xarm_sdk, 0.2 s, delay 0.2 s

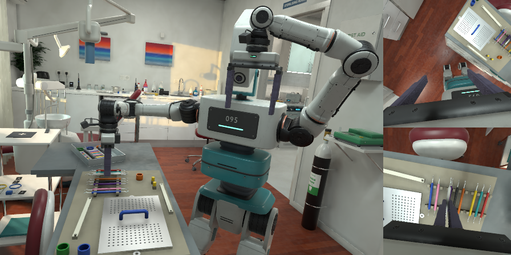R 388 -399 74, 0 0 -100, -69 -73 0, 7. L 287 104 400, 0 0 -100, 0 -100 0, 128. Base. Camera 1075 347 497, -85 -48 -21, -50 86 9
right.set_servo_cartesian([387.6, -398.7, 74.1, -179.8, -0.1, -43.4])
right.set_gripper_position(49)
left.set_servo_cartesian([287.2, 103.5, 399.7, 180.0, 0.0, 0.0])
left.set_gripper_position(850)
base.move(0.0, 0.0, 0.0)

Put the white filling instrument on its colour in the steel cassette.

right.set_servo_cartesian([325.4, -472.9, 84.1, -179.8, -0.2, -36.5])
right.set_gripper_position(3)
left.set_servo_cartesian([286.9, 103.3, 399.8, 180.0, 0.0, 0.0])
